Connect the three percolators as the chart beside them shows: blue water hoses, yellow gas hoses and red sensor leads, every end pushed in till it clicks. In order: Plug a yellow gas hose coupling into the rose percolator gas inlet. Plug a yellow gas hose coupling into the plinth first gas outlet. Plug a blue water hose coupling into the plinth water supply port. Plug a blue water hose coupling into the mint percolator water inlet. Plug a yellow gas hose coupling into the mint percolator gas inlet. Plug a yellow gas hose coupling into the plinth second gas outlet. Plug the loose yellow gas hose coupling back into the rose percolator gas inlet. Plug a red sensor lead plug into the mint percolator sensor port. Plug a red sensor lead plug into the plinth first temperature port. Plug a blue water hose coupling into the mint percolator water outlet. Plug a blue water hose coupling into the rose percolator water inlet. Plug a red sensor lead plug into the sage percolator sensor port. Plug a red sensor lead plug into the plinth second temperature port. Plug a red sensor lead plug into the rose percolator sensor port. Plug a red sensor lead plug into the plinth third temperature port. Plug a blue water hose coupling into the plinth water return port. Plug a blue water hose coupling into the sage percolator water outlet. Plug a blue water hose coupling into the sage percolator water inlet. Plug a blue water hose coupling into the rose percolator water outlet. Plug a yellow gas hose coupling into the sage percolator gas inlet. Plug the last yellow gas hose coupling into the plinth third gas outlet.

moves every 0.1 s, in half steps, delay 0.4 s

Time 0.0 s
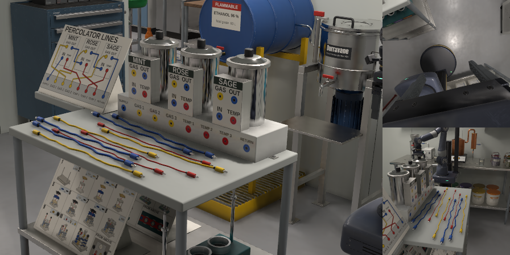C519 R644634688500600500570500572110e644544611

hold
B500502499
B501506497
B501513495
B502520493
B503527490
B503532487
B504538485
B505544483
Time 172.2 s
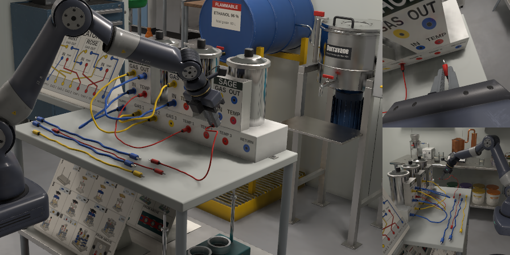C519 R521646693535585539574501432011e427562648

hold
hold
hold
hold
hold
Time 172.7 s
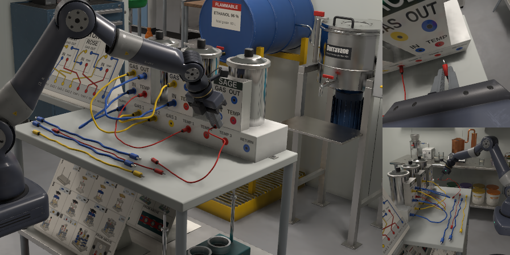C519 R522647693536585539574501432011e427563648

R509498510
R519498521498502502500
R528500528496502504500
R530498532496500502500
R526498527
R519498521500500500500
R515498517
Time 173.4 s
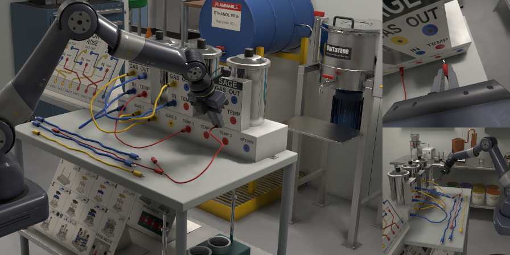C519 R524647697535586538573501432011e431566651

R515496515
R517496515
R521496519
R521496521
R519498517
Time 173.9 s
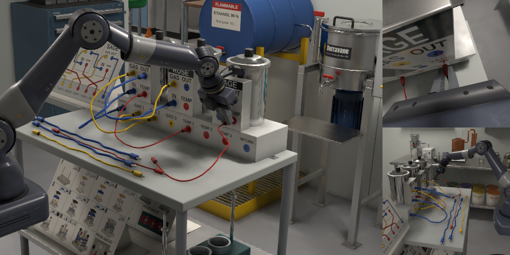C519 R530647703533587536573501432011e435571654

R517498515
R513498511
R510498507
R506498506
R506498504
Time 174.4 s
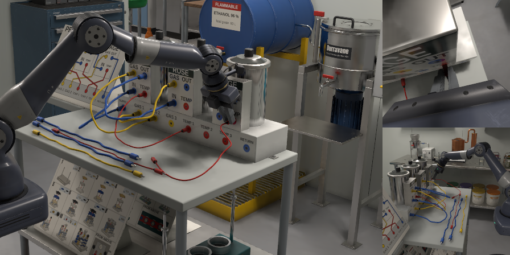C519 R531647704531588535573501432011e437574656

hold
hold
R500500500500500500500
hold
hold
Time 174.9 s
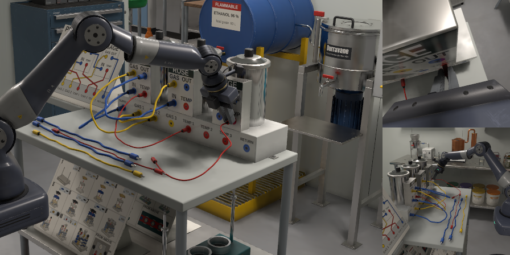C519 R531647704532587536573501432011e436573655

hold
R498498500
hold
hold
hold
R498498498500500500510
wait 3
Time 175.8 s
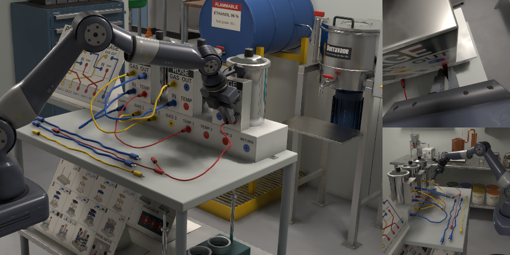C519 R531647704532588536573501432011e436572655

R500496498
R498490496502500498500
R494480492
R481472485502496498500
R467472478502490498500
